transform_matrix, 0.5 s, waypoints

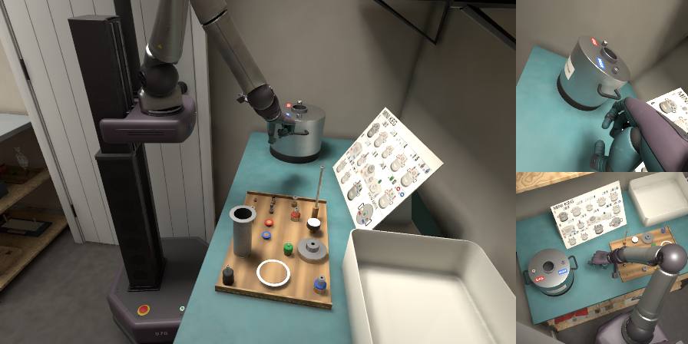R 449 -25 939, 6 8 -99, 68 73 10, 10, tips 17 29 107, 18 65 108, 6 44 74, -10 40 66, -21 39 60. Base. Camera 285 -992 1394, 9 85 -51, 100 -8 4
matrix: -0.734 0.677 0.064 0.449 0.680 0.729 0.078 -0.025 0.006 0.101 -0.995 0.939; gripper: 0.010; thumb: 0.017 0.029 0.107; index: 0.018 0.065 0.108; middle: 0.006 0.044 0.074; ring: -0.010 0.040 0.066; little: -0.021 0.039 0.060
base: 0.000 0.000 0.000

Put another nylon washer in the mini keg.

matrix: -0.662 0.745 0.084 0.365 0.750 0.657 0.077 -0.204 0.002 0.115 -0.993 0.848; thumb: 0.017 0.030 0.106
